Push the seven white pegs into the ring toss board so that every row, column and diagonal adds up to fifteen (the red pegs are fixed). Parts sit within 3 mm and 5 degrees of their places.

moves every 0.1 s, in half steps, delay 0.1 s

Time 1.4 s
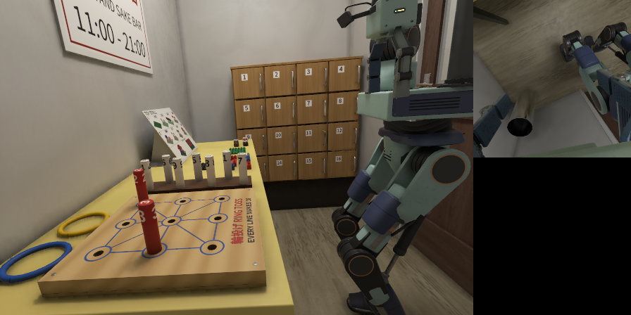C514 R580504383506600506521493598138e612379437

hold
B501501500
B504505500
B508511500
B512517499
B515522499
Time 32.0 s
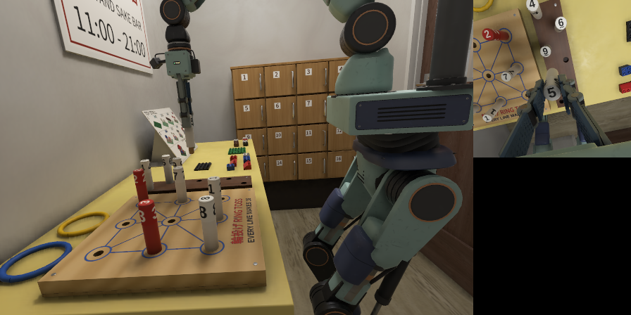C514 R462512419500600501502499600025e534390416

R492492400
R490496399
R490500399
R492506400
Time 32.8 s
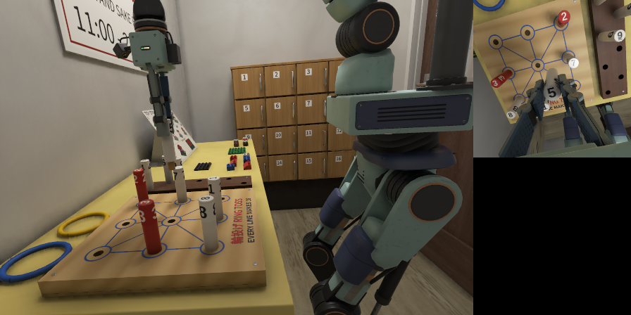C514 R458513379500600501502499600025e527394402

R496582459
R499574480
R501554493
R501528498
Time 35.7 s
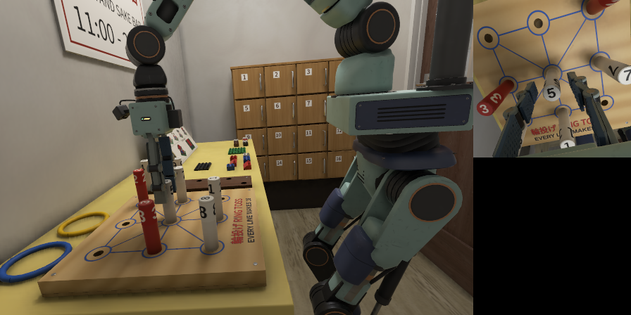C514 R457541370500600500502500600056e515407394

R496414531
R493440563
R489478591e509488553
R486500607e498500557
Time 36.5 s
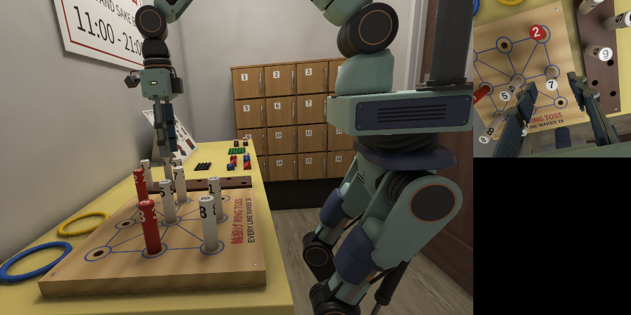C514 R454527400500600499502501600056e520400412

R488514601e493514547
R490520579e490516536
R493524550e489516522
R496516523e494510510
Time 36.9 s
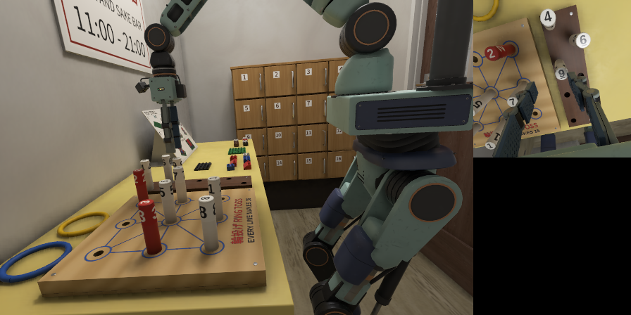C514 R451531422500600499502501600056e518404423

hold
R500500500
hold
R500504500
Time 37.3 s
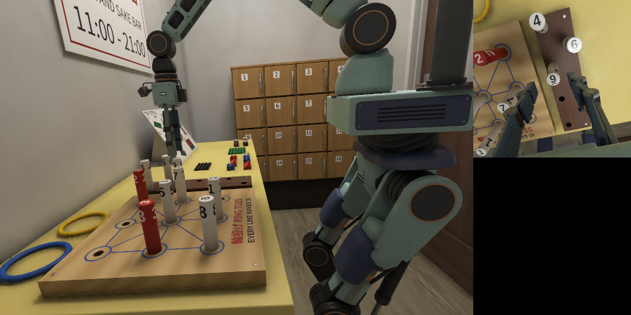C514 R451532424500600499502501600056e518405423

R499528502
R499554502500500500492
R499560502
R500550500502500501460
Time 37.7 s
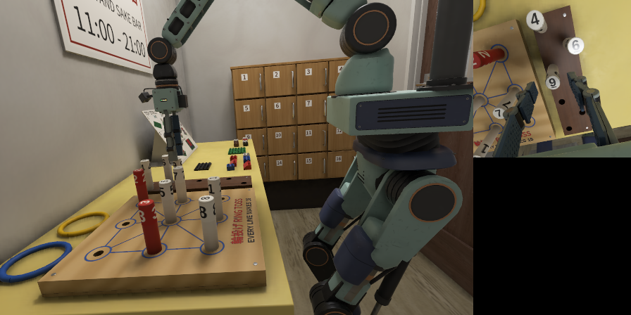C514 R451539424500600499502501600053e513409424

R500528500502500501460
R500510500500500500460
hold
hold
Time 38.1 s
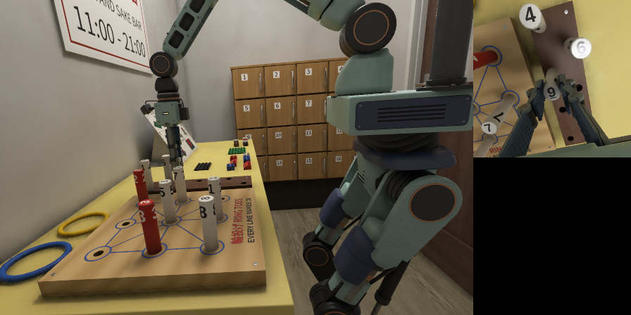C514 R450545424500600500502500600025e512411423

R500466500
R502430501
R503408500
R501414498
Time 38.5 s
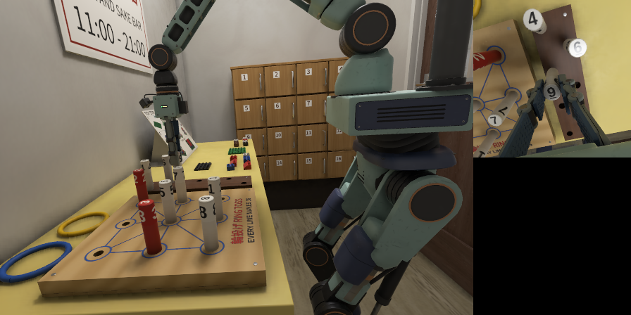C514 R451535424500600500502500600025e518404423

R498448499
hold
hold
hold
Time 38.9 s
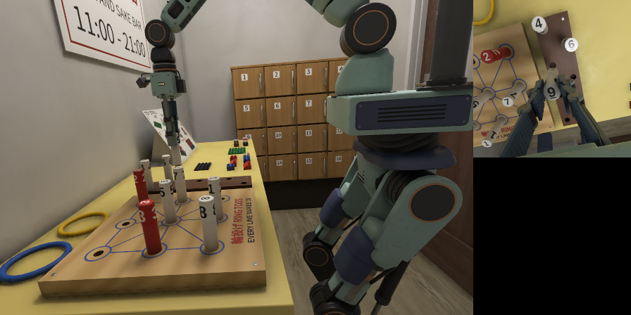C514 R450526424500600500502500600025e520402422

R500474497
R496448489
R488434465
R479438439
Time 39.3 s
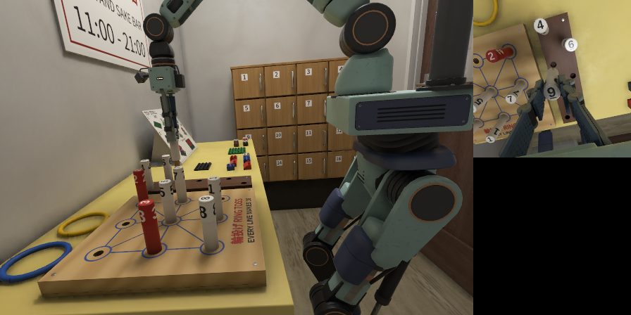C514 R450520423500600500502500600025e523400421

R472456420
R468476406
R466494402
R466504402
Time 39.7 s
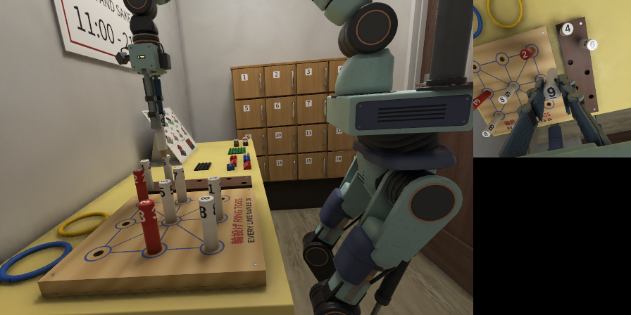C514 R445510407500600500502500600025e522399414

R467512404
R467520407
R468532411
R470546416
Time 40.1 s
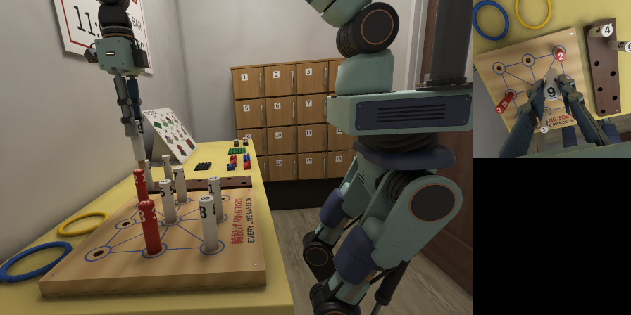C514 R436513384500600501502499600025e513408402

R477566429
R484578449
R490570472
R495552490
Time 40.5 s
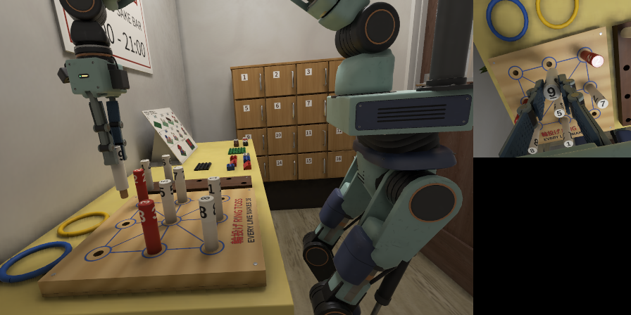C514 R432528370501600501502499600025e505419395

R498528499
hold
hold
hold
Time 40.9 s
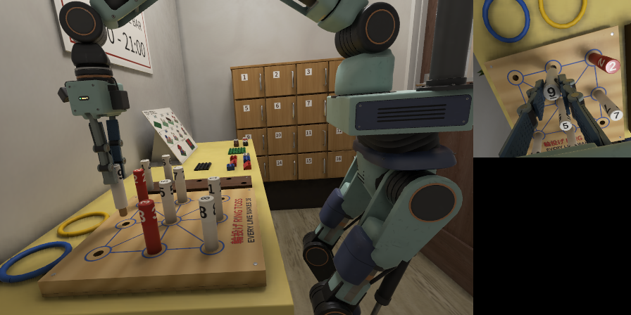C514 R431533370500600500502500600025e504420395

hold
R500516503
R500532503
R499536502
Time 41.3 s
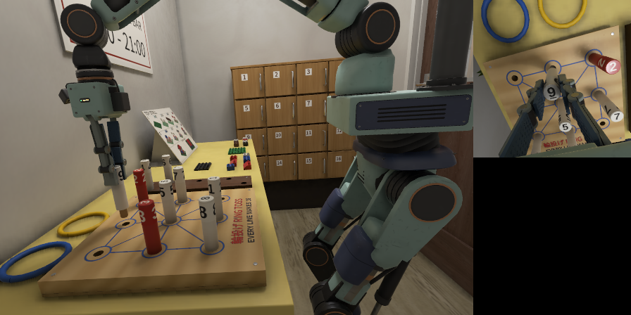C514 R431537370500600500502500600025e503422395

R499530502
R500530500
R499532502
R500530503
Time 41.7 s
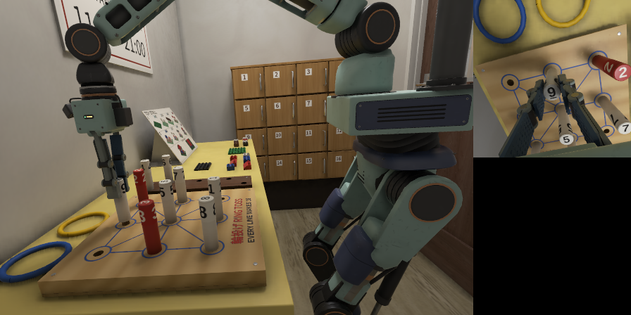C514 R431543370500600500502500600025e501426394

R500524503
R502520501
hold
hold
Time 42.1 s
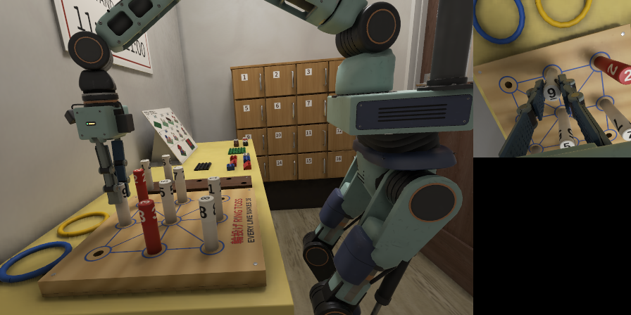C514 R431545370499600500502500600025e501427394

hold
R502508501501500498511e496506507
R502504501501500498531e498502509
Re499500504
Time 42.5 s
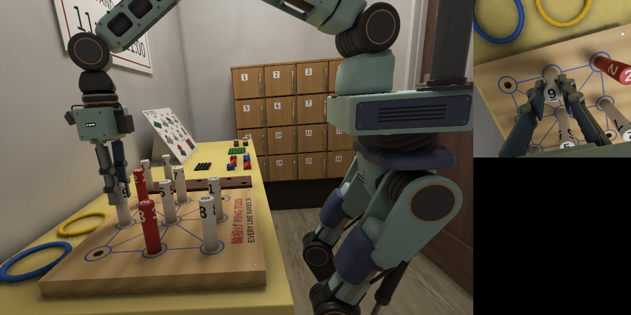C514 R431546371500600501502499600034e500427395

hold
R500498500
R500494500
R500470500
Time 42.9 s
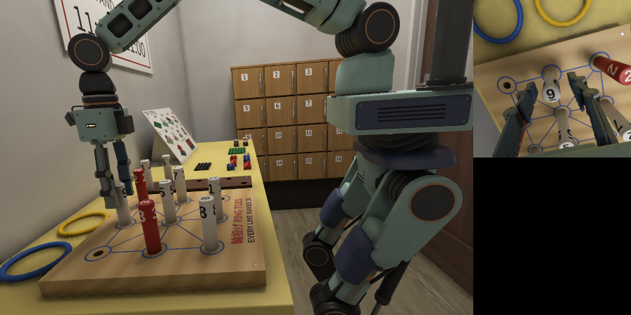C514 R431545371500600501502499600056e501427395

R500444503
R502420515
R505414534
R507442565
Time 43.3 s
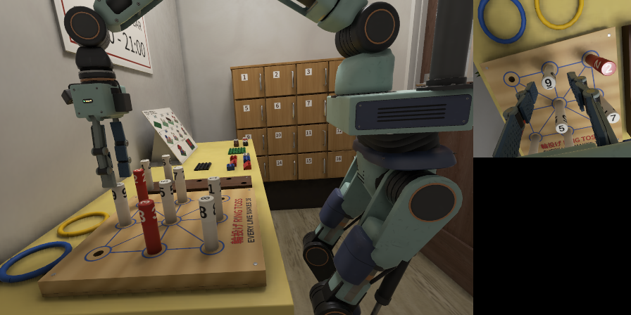C514 R432530374499600501502499600056e505418398

R508476594
R510498607
R512500608
R510500607
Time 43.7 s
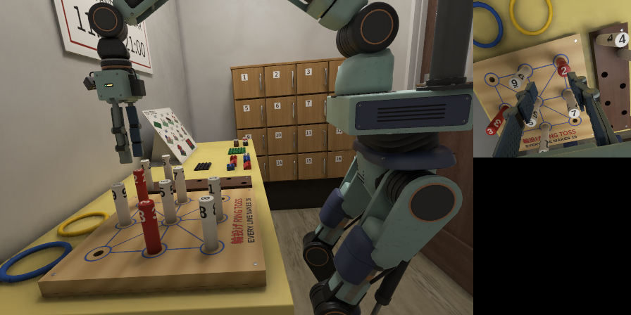C514 R434527393500600500502500600056e508413406

R509502606
R510504607
R510506607
R510508607
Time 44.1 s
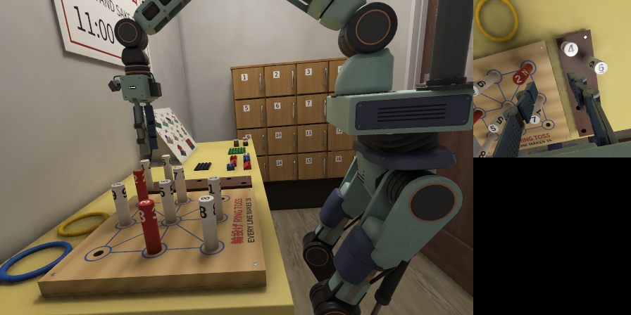C514 R436527416500600500502500600056e511411418

R510514601
R508518579
R505522552
R502514525
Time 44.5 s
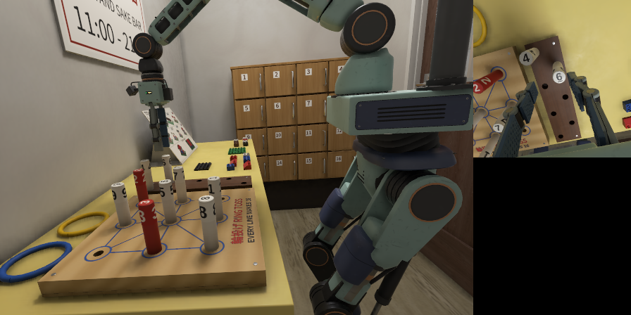C514 R438530435500600500502500600056e512412428

R501506508
R500500500
hold
R500504500
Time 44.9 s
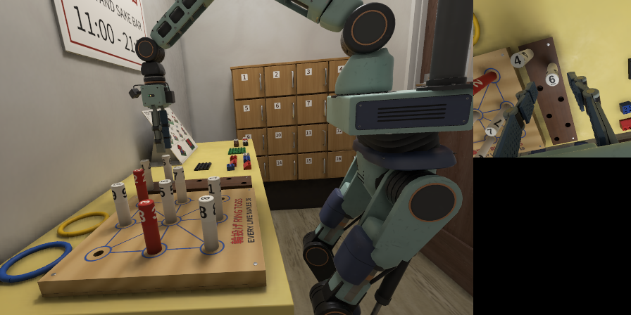C514 R438532437500600500502500600056e512413429

R500528500
R500554500500500500492
R500562500
R502548501500500500460
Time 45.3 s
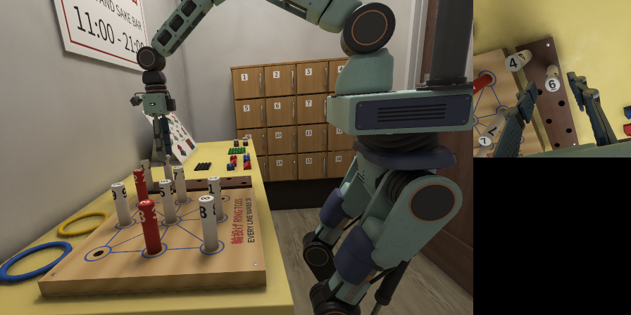C514 R438541437500600500502500600049e508418430

R502528501500500500460
R500510500500500500460
hold
hold
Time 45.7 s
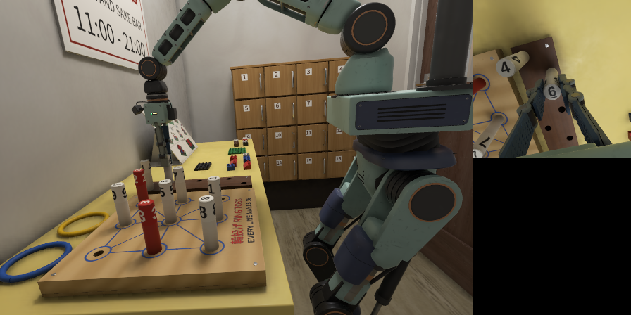C514 R439544437500600500501500600025e507420430

hold
hold
R501502498
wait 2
R501466498
R501430498
R500410500
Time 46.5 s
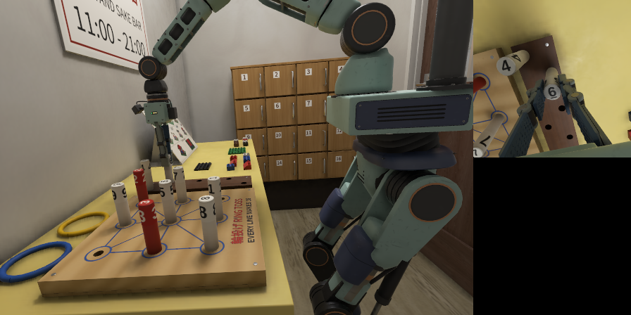C514 R439540437500600500501500600025e510416429

R499416502500500500500
R499448502
R502482501
hold
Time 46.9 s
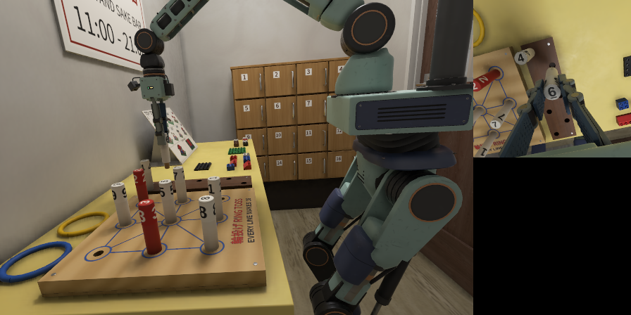C514 R439526437500600500502500600025e514410429

hold
R517500483
R537500466
R556500448
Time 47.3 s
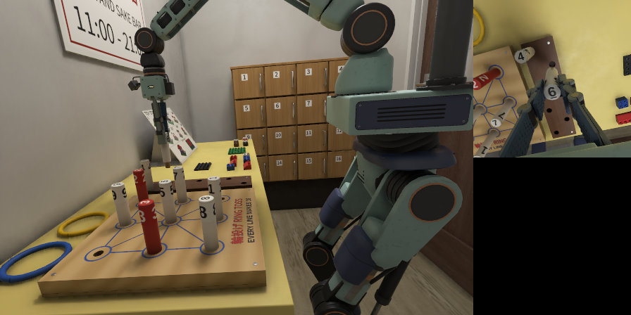C514 R441526435500600500501500600025e516407427

R567500439
R574500434
R574500434
R572502436
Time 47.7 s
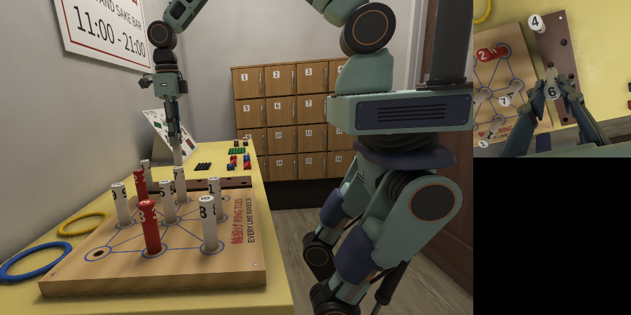C514 R456526422499600501501499600025e524398420

R572504436
R572504436
R572508436
R571514437
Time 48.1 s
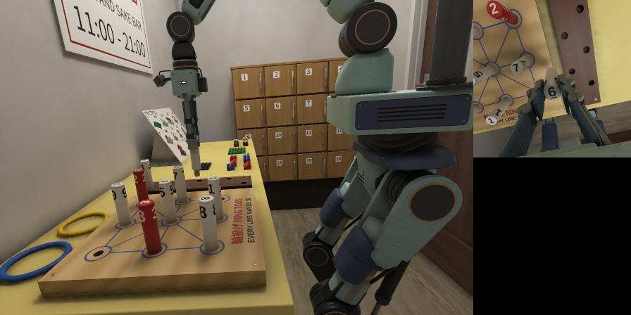C514 R472527407500600501502499600025e532391413

R565520440
R548526457e503498487
R528530474
R511520491
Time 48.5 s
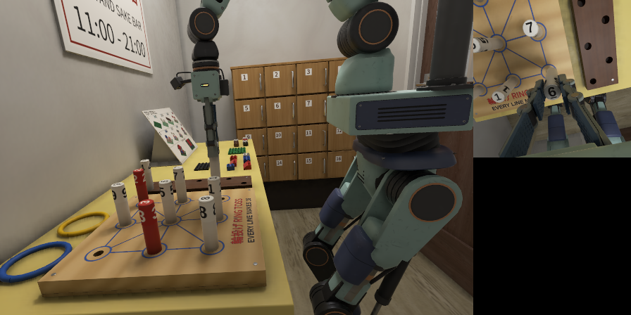C514 R484531396500600501501499600025e533390409

hold
hold
hold
hold
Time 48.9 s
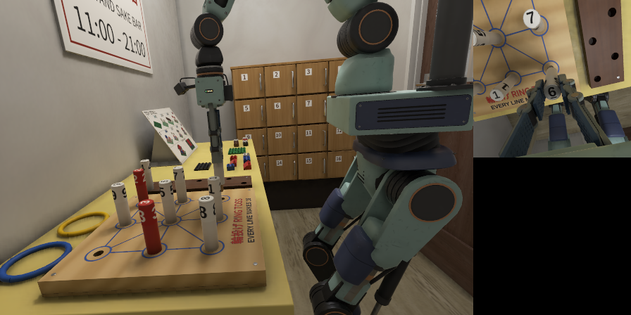C514 R485533396500600500501500600025e533391409

hold
hold
R497498500
hold
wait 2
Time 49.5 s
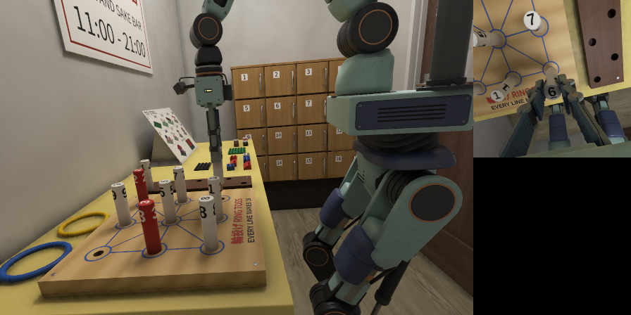C514 R484533396500600500501500600025e533391409

R504514495
R507528492
R505532497
R501528498
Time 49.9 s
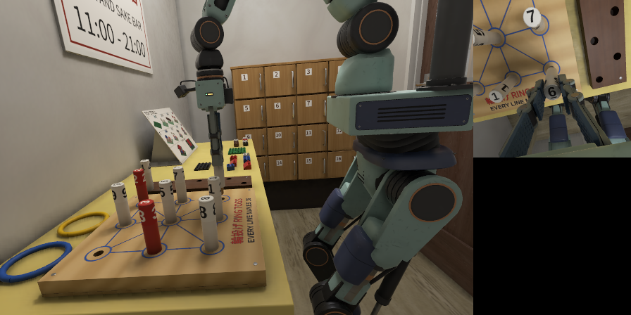C514 R485537395500600500501500600025e530393408

R500528500
R498532499
R498530499
R498524499
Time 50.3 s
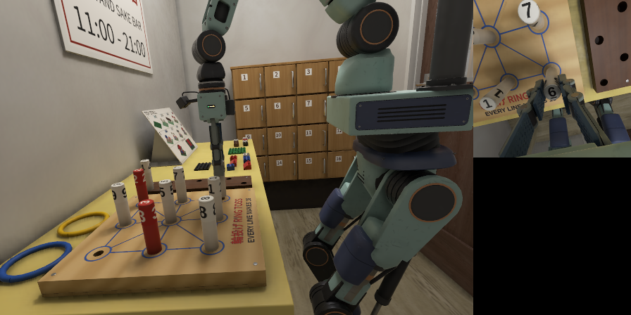C514 R485543395500600500501500600025e525396407

R502514501
hold
R502512501
hold
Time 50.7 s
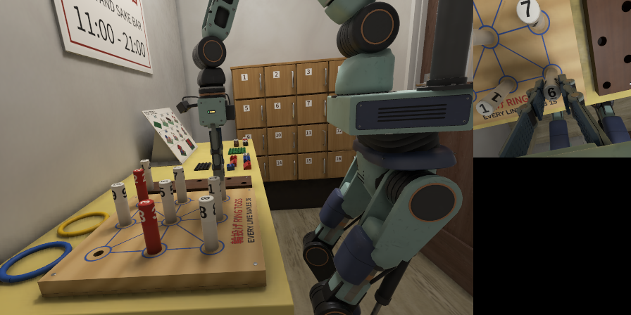C514 R485545395500600500501500600025e524397407

R502510501500500500511
R502506501
R500502500498500499531
R500494500
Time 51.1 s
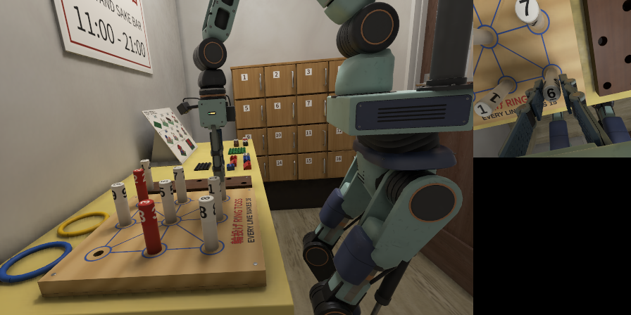C514 R485546395500600500501500600039e524397407

R500494500500502500500
hold
R500496500
R499474502
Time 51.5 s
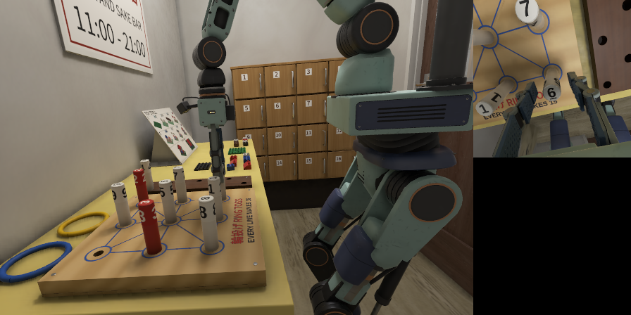C514 R485545395500600500502500600056e524397407

R496446502
R486422507
R470416516
R442444529
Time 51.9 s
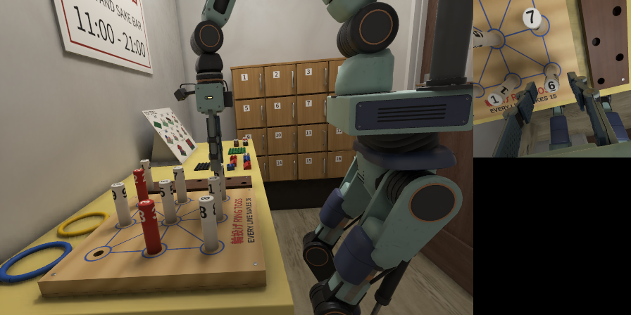C514 R483534395500600500502500600056e531391409

R416476541
R405498548
R404502549
R407502549
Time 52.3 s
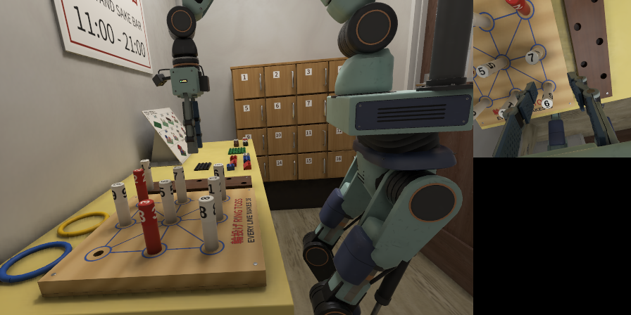C514 R465527405501600500502500600056e525396415

R407502549
R405504548
R405506548
R405508548
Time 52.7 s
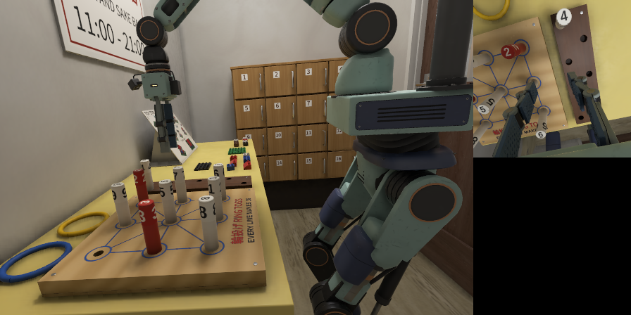C514 R447527414501600499502500600056e517404419

R410512546
R430518534
R453522523
R477514512
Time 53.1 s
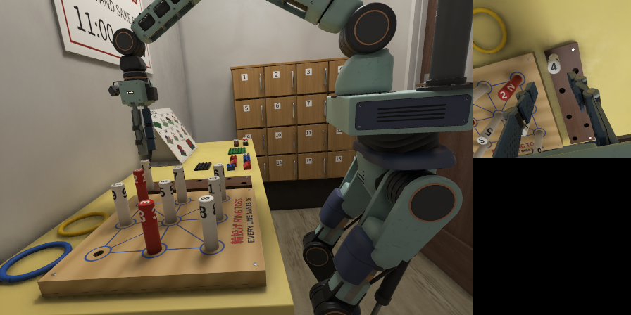C514 R429530423501600499502501600056e506419422

hold
hold
hold
R498530499
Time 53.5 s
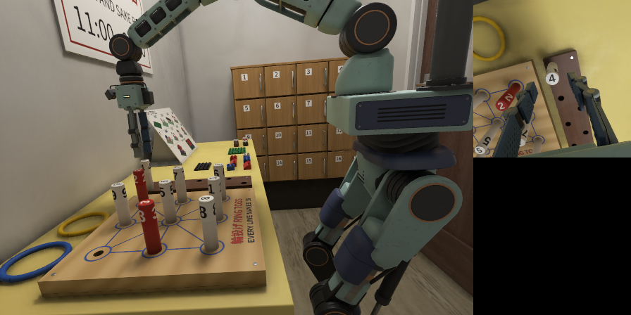C514 R426532425500600500502500600056e504422423

R497556500500500500492
R497564500
R499548502502500501460
R500528500502500501460
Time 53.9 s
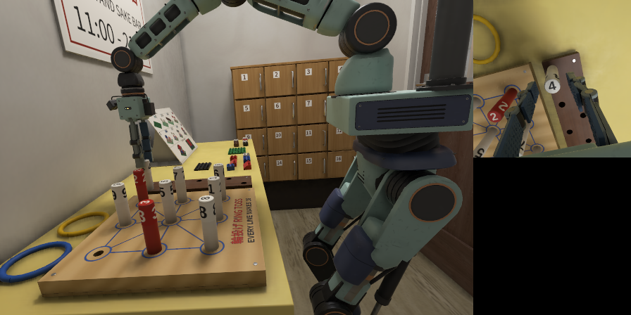C514 R426542425501600500502500600046e501428423

R501510498500500500460
R498502499500500500470
R500500500
hold
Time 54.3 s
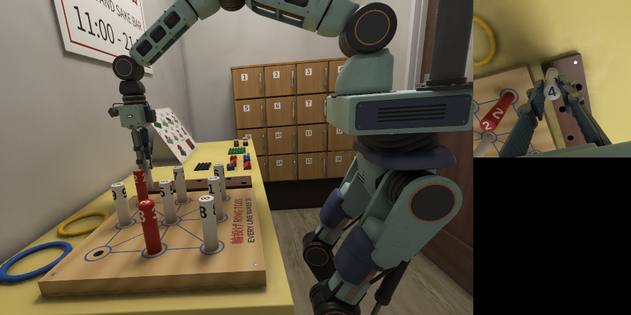C514 R426545425500600500502500600025e500429423

hold
R500464500
R500428500
R500408500
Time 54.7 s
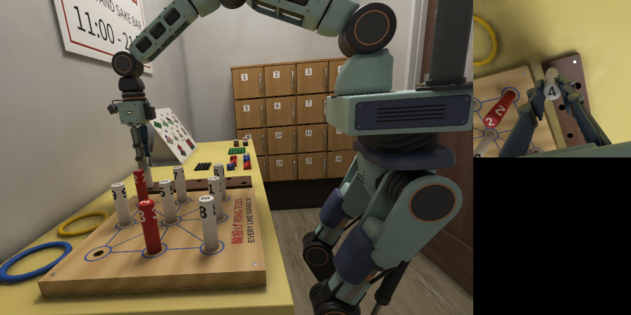C514 R425537425500600500502500600025e503424422

R501418498
R500448500
hold
hold
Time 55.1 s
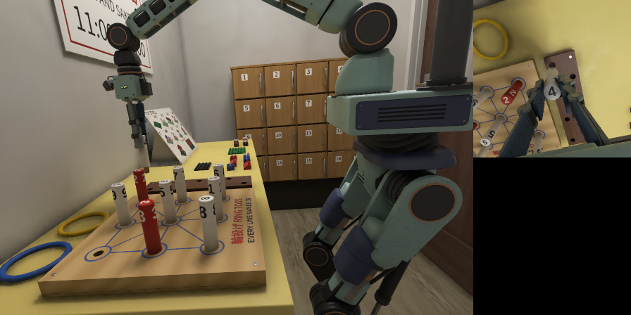C514 R426525425500600500502500600025e506419422

hold
hold
R501474493
R500448482
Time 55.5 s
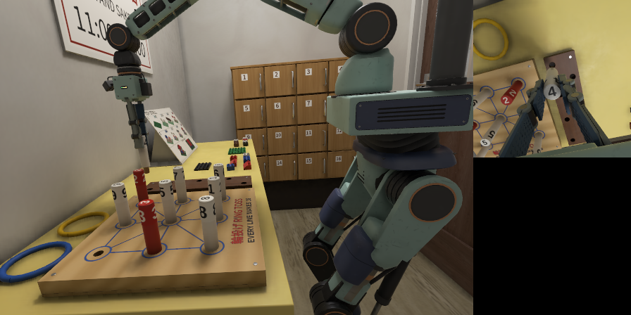C514 R426525425501600500502500600025e506419422

R504434456e517470486
R507438429
R507452410
R509466399
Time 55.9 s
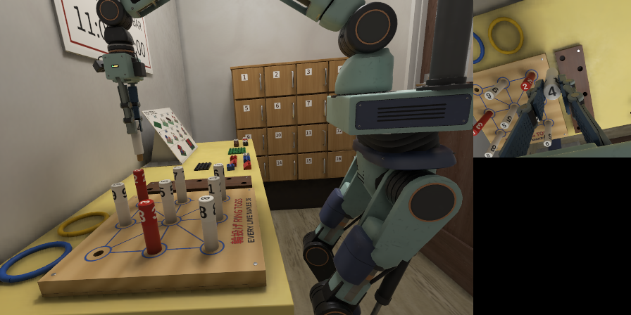C514 R426512414500600500502500600025e509413418

R509482399
R509488396
R509494396497498500500
R508498393
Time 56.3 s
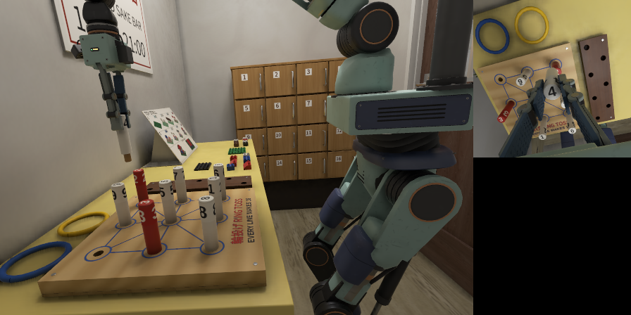C514 R428508391500600501502499600025e510411408

R509502396
R507508395
R507516397
R509526399
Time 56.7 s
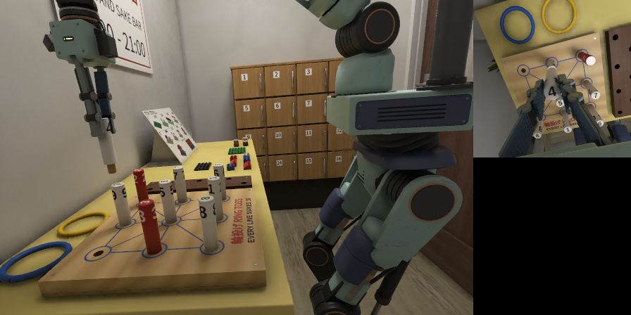C514 R430510366500600500501500600025e509414394

R508538406
R507552413
R504570429
R502580449
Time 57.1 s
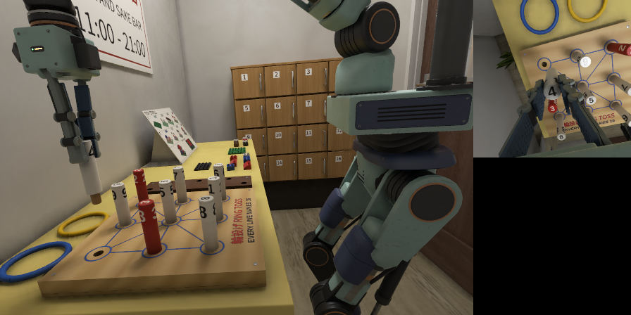C514 R431519348500600500501500600025e506420386

R501574472
R502554489
R501530498
hold
